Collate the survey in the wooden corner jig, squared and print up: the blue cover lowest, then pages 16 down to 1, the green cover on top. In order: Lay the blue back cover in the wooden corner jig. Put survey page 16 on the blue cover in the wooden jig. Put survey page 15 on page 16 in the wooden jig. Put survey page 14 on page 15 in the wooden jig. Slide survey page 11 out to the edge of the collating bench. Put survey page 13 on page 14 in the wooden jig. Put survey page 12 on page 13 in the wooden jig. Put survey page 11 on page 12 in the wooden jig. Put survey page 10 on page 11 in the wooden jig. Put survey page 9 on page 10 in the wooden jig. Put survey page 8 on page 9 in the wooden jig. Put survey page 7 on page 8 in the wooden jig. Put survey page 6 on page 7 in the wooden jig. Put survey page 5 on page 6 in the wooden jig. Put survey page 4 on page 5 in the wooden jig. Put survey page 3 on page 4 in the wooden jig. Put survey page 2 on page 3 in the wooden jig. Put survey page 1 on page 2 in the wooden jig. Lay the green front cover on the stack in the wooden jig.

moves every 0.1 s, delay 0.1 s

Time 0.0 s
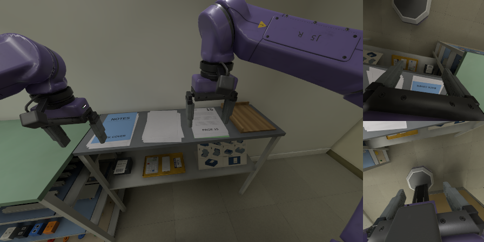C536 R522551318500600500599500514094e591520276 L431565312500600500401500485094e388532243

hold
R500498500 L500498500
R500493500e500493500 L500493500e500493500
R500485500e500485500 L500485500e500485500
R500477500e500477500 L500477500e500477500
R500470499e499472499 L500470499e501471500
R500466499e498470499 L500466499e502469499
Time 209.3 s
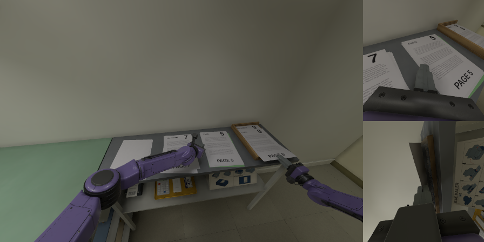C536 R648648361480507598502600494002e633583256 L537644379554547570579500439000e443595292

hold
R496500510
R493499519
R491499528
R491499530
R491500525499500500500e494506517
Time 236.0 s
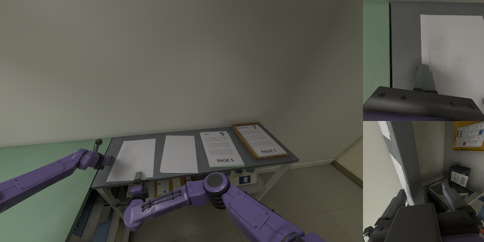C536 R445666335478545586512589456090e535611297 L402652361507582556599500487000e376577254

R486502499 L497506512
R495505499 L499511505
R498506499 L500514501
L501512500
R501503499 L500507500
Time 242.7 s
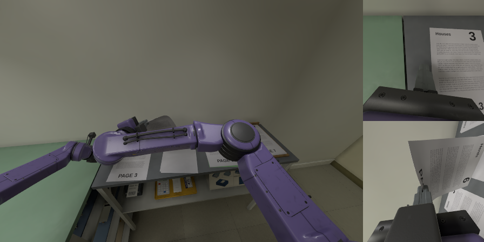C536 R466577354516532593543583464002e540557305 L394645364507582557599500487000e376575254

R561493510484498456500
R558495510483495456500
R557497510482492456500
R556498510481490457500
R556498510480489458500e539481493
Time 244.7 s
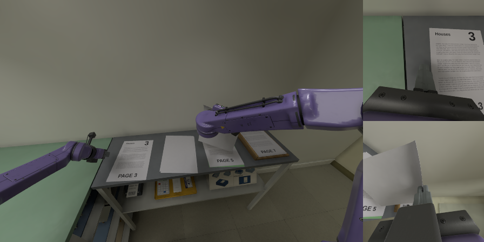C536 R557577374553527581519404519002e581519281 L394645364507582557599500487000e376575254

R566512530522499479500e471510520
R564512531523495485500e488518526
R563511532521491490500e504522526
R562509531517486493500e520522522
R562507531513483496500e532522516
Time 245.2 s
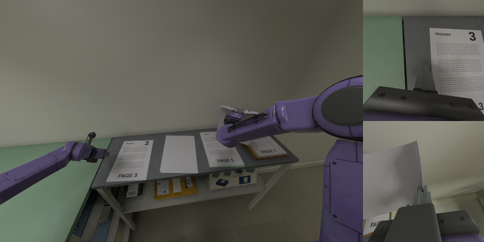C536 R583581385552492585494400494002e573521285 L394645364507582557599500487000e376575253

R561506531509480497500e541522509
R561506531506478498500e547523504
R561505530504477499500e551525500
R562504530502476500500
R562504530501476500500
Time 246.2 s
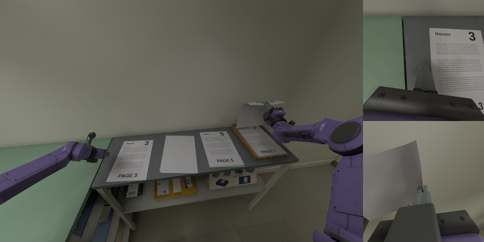C536 R631584409501479598500402479002e602545292 L394645364507582557599500487000e376575254

R534534482493496500500
R521540463492498500500e518502486
R513542449492499500500
R509544443492499500500
R507547443492499500500 L500499500
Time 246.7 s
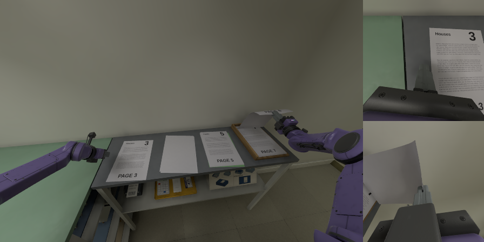C536 R643597399496489599500401489002e609552290 L394645364507582557599500487000e376575254

R506551446492499500500
R505556450492499500500
R505559454492499500500e516514490
R505563458492499500500
R505565461493499500500
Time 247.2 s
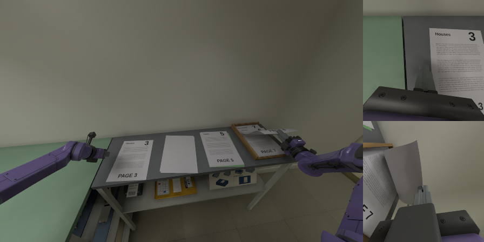C536 R646618379496499600499400499002e614552284 L394645364507582557599500487000e376575254

R504567465494499500500
R504567469495500500500
R503557476
R503543482
R502526489
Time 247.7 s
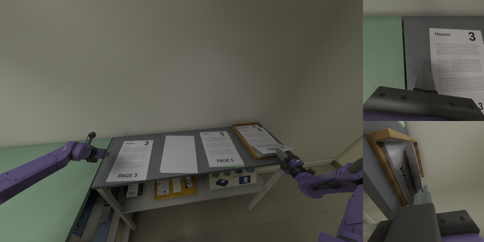C536 R647643367495506600499400506002e620565283 L394645364507582557599500487000e376575254

hold
hold
hold
hold
hold
R497500506
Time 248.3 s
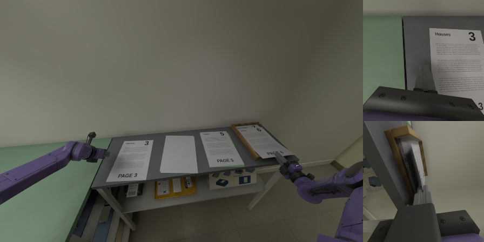C536 R647647365495507600499400507002e621570282 L394645364507582557599500487000e376575254

R494500511500499500500
R491500516e497504505
R491501517499498500500
R491501516
R492500513
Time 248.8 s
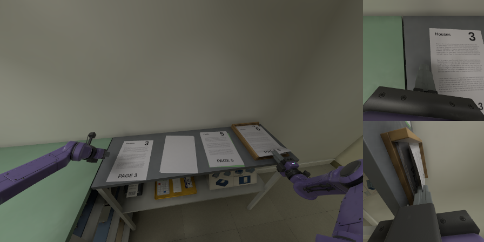C536 R645648370494507600499400507002e620571284 L394645364507582557599500487000e376575254

R493500510
R496500508
R499500505
R501500503500500500511
hold
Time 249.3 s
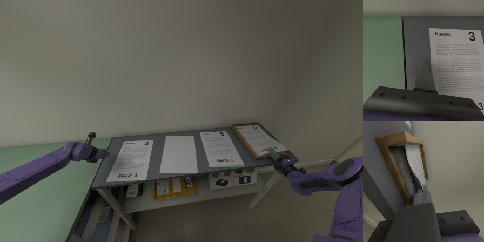C536 R643648373494507600499400507002e619572286 L394645364507582557599500487000e376575254

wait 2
R500499499
R500500496
R501500493
R501500490
R502500489
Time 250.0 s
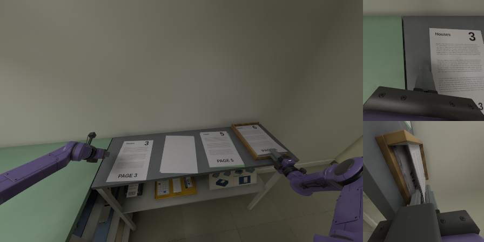C536 R644648373494507600499400507013e619572286 L394645364507582557599500487000e376575254

R502500488
R502500487
R502500482
R503499478
R502500481
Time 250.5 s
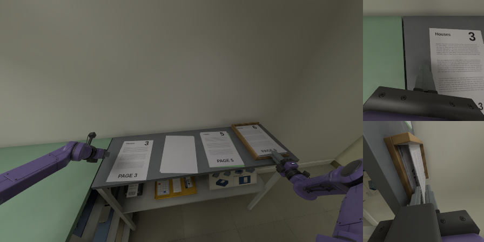C536 R644648368494507600499400507013e620570283 L394645364507582557599500487000e376575254

R502499488
hold
hold
hold
R495497484498501510500 L522498497502502500500
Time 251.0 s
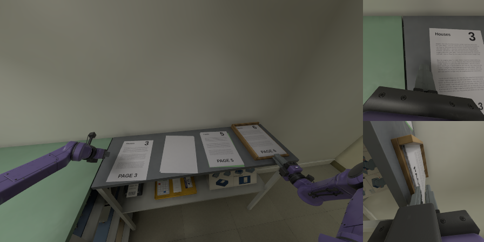C536 R645648363494507600499400507013e622569282 L394645364507582557599500487000e376575254

R488495470496501520504 L545496494504504499500
R481493464493502532500 L565494491506506499500e500501499
R476492467491503539510 L572492489506507499500
R472492473489504544500 L575493489506507499500
R470492477488505546506e487467502 L575493490506508498500
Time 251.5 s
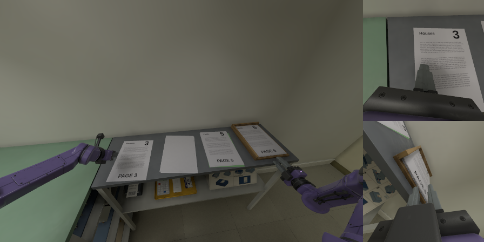C536 R640646354493511599526404513023e621561280 L409644362510579560598501482000e376575254

R468493480488506546500 L576494491507508498500
R468494481488508546506 L576494490507508498500
R466496483489509547500 L577495490507508498500
R464499485489510547507 L576496490506507498500
R462502489490511546500 L576497492506507497500
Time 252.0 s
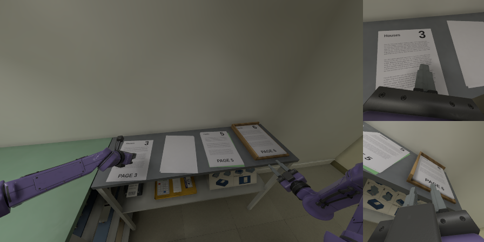C536 R628643346491522597577440521035e616550281 L439641358518573565596501472000e379575260

R460506491491512546508 L576498492506507497500e522512529
R458509494492513545500 L577499492507508497500
R456513496492513546509e506505496 L576499492507508497500
R458515497492513545500e509508495 L577499493507508497500
R460517497491514545507e511511494 L577500493506508497500
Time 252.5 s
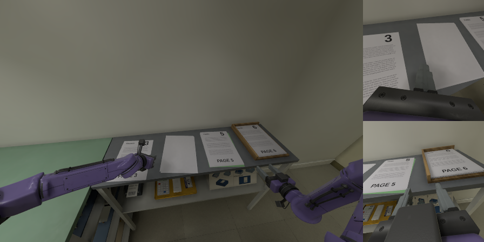C536 R613646343492528596600499509059e614547281 L468640355527567569593500463000e388579271

R464517497491514545500 L577502494506508497500
R467517496490514545507 L576503494507508497500
R470517495490515545500 L576504494507507496500
R472517495489515545506 L576504495507507496500
R474518495489516544500 L577505495506508496500
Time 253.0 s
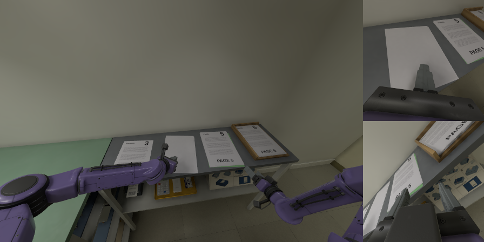C536 R599653341491534594582556487073e619552279 L498641353537560571589500454000e403586283

R475518496489516544505 L576506496506508497500
R474519500488517543500e516523486 L576506496506508496500
R472519506488517542506e516528486 L576508496506507496500
R469518521490515535500e512533493 L575510497506507496500
R468516534492511526500e502530508 L572512498506507496500
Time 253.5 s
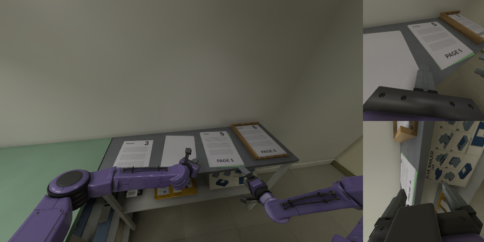C536 R588660341489542590532587463090e624560275 L528644351547552571584500445000e424593291

R473512538495507516500e493521519 L556516500504506497500
R479507534e487513523 L537518502
R486504522 L519514502501502499500
R492501512
hold
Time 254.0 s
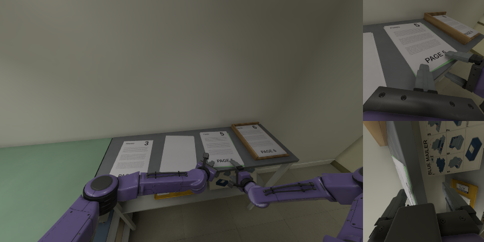C536 R579665353488546588506589455090e622568280 L548649351553547570580500440000e441601290

L500501500
hold
hold
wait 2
L499500500
hold
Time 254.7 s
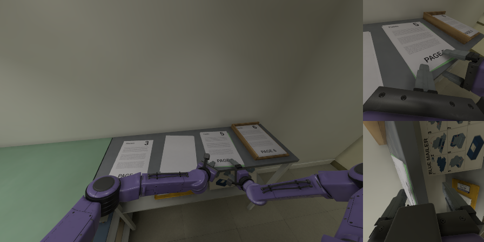C536 R578664354488546588507589455090e622568281 L549650351554547570579500439000e442601290

hold
R500504500 L499505500
R500508500 L498511500
R500510500 L498516500
R500509500 L499517500
L499513500
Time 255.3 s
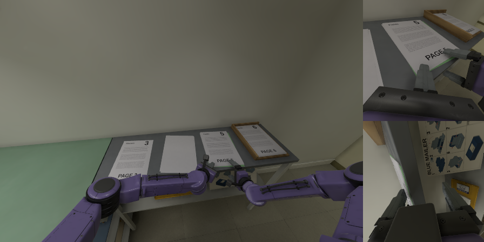C536 R578667354488546588507589455090e621569282 L549653351554547570579500439000e442603290

R502503500
R508502502
R516502504
R523502505
R526503505
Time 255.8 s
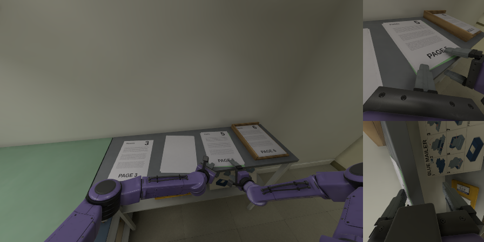C536 R581667355488545589507589456090e622570282 L549654352554545571579500439000e443605290

R520503504
R511502503 L500506500
R505499502 L500498500
R501495502 L499490503
R495495501 L497488518
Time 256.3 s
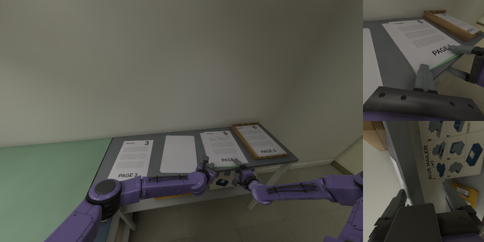C536 R586667356488545588507589455090e624570279 L549654352554546571579500439000e442605289

R488496500 L495487536
R482497500 L493491549
R480499501 L493496555
R479500502 L493499558
R479501501 L493502557
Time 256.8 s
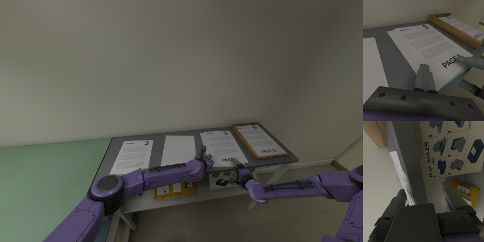C536 R581665356488546588507589455090e623569280 L547651366554547570579500439000e445600291

R479501500 L493501548
R480501500 L494501536
R485501500 L496501522
R491503500 L498505511
R496505500 L499510504
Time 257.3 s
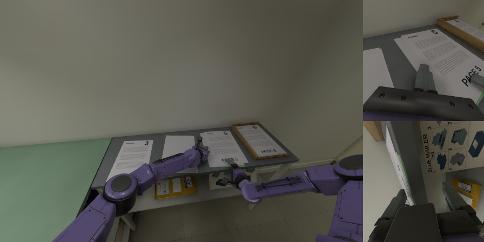C536 R574666356488546588507589455090e618569286 L545652382554547570579500439000e456598290

R499506500 L500514501
L500512500
R501503499
R504503494
R509503488
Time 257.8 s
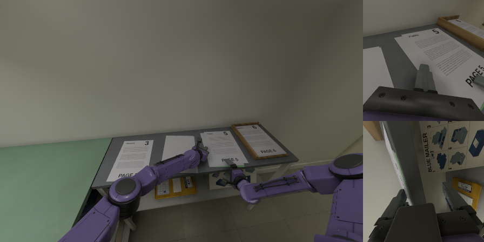C536 R573667357488545589507589456090e617570288 L545654383554546571579500439000e460600289

R515503480
R519503475
R521503473
R520503473
R516504478
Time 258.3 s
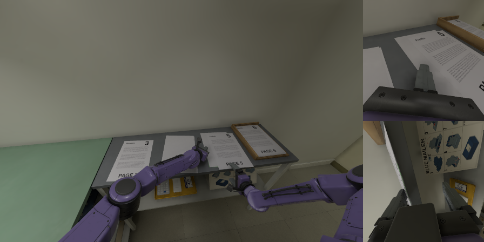C536 R579667349488545588507589456091e623570282 L545654383554545571579500439000e460600289

R511504484
hold
R503501497500500501500 L500506500
R505493503505499501500e507505487 L500498500
R508484507512498502495 L499489500
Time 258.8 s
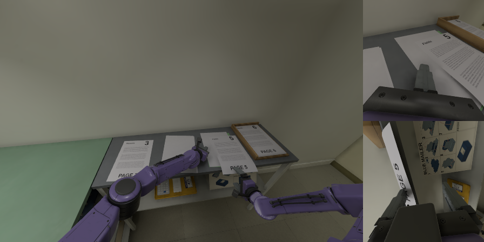C536 R582667344488545589506589456090e627571275 L545654383554545571579500439000e460600289

R511477508517497503500 L493482498
R512474507520496504464 L487475494
R512475506522496504500 L480474491
R511480506521496503500 L478475490
R508488505515497502500 L483482493
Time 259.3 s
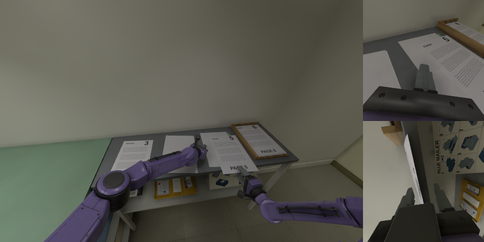C536 R586659346482523596504597478050e631575266 L541647381554547570580500439000e451596292

R506494503
R503497501504499501500
R501499500502499501460
R500500499501500500460
R500500500500500500468
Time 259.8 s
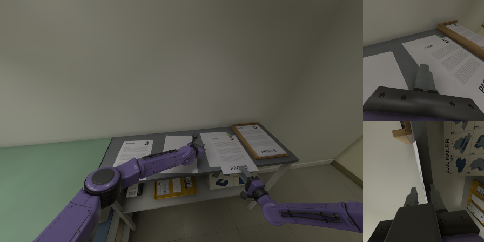C536 R588657347480512597503599488017e631578264 L538643379554547570579500439000e444593293

hold
R500500500
hold
hold
R499489502e502495494 Le500499500
R498479503501499500500e500482499 Le500498500
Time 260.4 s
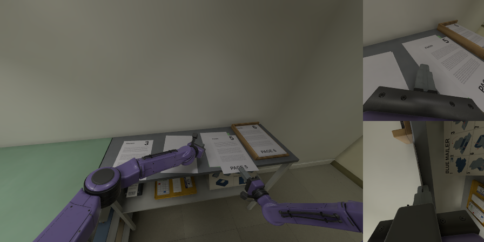C536 R588657347480512597503599488002e631578264 L538643379554547570579500439000e444593293

R499470505e496469507
R500465506e490459517
R501457512501500500500
R502447519501499500500
R502440526
